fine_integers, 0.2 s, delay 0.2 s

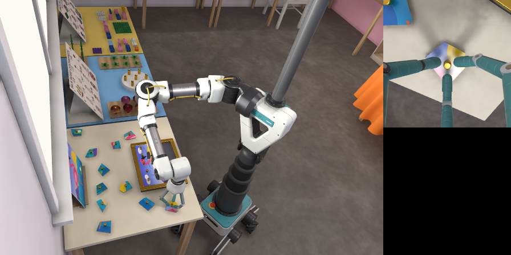R 453 -103 33, 0 0 -100, -86 50 0, 21, tips 0 -17 199, 15 9 199, -14 9 199. Base. Camera 1061 311 1328, -58 -39 -72, -67 72 16
45342,-10332,3317,15634,-27242,-53,2107,0,-1679,19901,1482,889,19902,-1441,851,19911,0,0,0

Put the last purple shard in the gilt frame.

45361,-10402,2061,15639,-27240,-45,1311,0,-1185,19901,1182,689,19902,-1058,605,19910,-7,17,-2
